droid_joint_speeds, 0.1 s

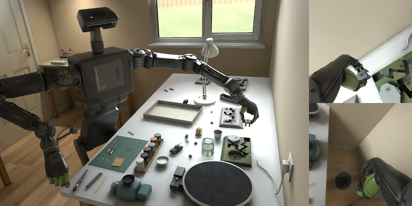R joints 27 97 -59 128 34 -42 73, 360 -401 904, -1 0 -100, 99 -17 -1, 12, tips 18 28 107, 17 66 108, 6 44 74, -10 40 66, -21 38 59. L joints 68 62 -84 62 59 -45 47, 572 552 878, -1 1 -100, -85 -53 0, 23, tips 16 -26 125, 24 -63 125, 6 -64 125, -10 -43 56, -22 -42 51. Torso joints 463. Base. Camera 1195 -591 1567, -71 57 -41, 64 76 -7

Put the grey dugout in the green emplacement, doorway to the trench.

[0.00, 0.01, 0.00, 0.00, -0.01, 0.00, 0.01, 0.87, 0.000, 0.000, 0.000, 0.000, 0.000, 0.000, 0.000, 0.000, 0.000, 0.000, 0.000, 0.000, 0.000, 0.000, 0.000, -0.23, -0.28, 0.00, -0.36, -0.08, 0.26, 0.08, 0.91, 0.000, 0.000, 0.000, 0.000, 0.000, 0.000, 0.000, 0.000, 0.000, 0.000, 0.000, 0.000, 0.000, 0.000, 0.000, 0.000, 0.000, 0.000, 0.00]
